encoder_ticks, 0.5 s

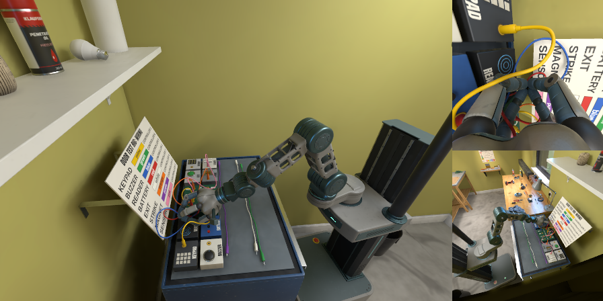R joints -10 3 22 109 14 -10 56, 816 21 1045, 86 -14 -50, 24 -76 61, 6, tips 0 -13 156, 13 0 157, 0 13 157, -13 0 156. Torso joints 594. Base. Camera 771 561 1676, -19 -81 -55, -97 23 -1
1933,2084,2299,3287,2207,1937,2682,6,0,-13,156,13,0,157,0,13,157,-13,0,156,594,0,0,2048

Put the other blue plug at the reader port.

1934,2084,2301,3315,2202,1907,2684,0,0,12,138,-26,0,124,0,-26,124,24,0,126,594,0,0,2048
